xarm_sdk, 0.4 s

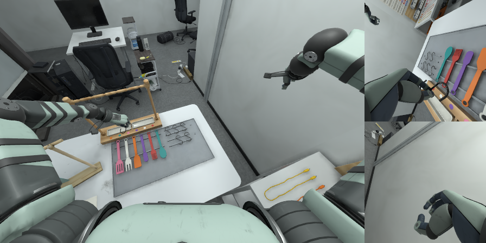R 563 -445 462, 2 -32 -95, 87 -46 17, 7, tips 15 25 90, 15 53 92, 6 36 62, -8 34 56. L 512 330 205, 18 6 -98, -15 99 3, 0, tips 13 -35 105, 14 -44 106, 5 -37 58, -9 -35 51. Base. Head 0 55. Camera 128 0 807, 57 0 -82, 0 -100 0
right.set_servo_cartesian([563.1, -445.3, 461.9, 169.6, 15.5, 59.6])
right.set_gripper_position(73)
right.move_thumb(14.8, 25.2, 90.4)
right.move_index(15.0, 53.1, 91.5)
right.move_middle(5.7, 36.4, 61.7)
right.move_ring(-8.2, 33.8, 55.5)
left.set_servo_cartesian([511.5, 330.4, 205.5, 178.3, 10.8, -172.0])
left.set_gripper_position(0)
left.move_thumb(13.1, -34.7, 104.9)
left.move_index(14.1, -44.2, 105.5)
left.move_middle(5.0, -36.8, 57.6)
left.move_ring(-8.7, -34.6, 50.9)
base.move(0.0, 0.0, 0.0)
head.move(0.1, 55.0)

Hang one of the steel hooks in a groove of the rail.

right.set_servo_cartesian([562.4, -445.8, 462.0, 169.6, 15.5, 59.6])
right.set_gripper_position(75)
right.move_thumb(14.9, 25.0, 90.5)
right.move_index(14.7, 53.6, 91.5)
right.move_middle(5.7, 37.1, 61.0)
right.move_ring(-8.2, 33.8, 55.4)
left.set_servo_cartesian([515.8, 268.5, 132.9, 178.6, 5.7, -176.2])
left.move_thumb(13.6, -40.5, 103.1)
left.move_index(14.7, -38.1, 104.2)
left.move_middle(5.0, -36.8, 57.5)
left.move_ring(-8.7, -34.6, 50.8)
